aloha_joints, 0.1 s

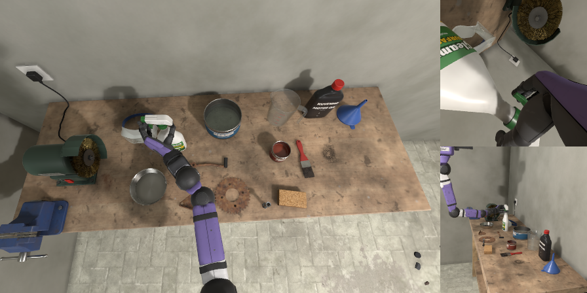R joints -8 6 87 -27 -2 -89, 596 197 212, 100 -4 1, 4 100 0, 66, tips 15 7 122, 21 90 123, 4 86 123, -12 86 120, -28 100 99. Torso joints 451. Camera 256 -3 829, 36 -2 -93, -6 -100 0
[-0.140, 0.103, 1.516, -0.469, -0.041, -1.557, 0.71, 0.015, 0.007, 0.122, 0.021, 0.090, 0.123, 0.004, 0.086, 0.123, -0.012, 0.086, 0.120, -0.028, 0.100, 0.099, 0.451]

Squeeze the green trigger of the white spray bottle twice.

[-0.138, 0.103, 1.516, -0.470, -0.041, -1.557, 0.69, 0.015, 0.009, 0.122, 0.021, 0.088, 0.123, 0.004, 0.085, 0.123, -0.012, 0.083, 0.120, -0.028, 0.100, 0.100, 0.451]
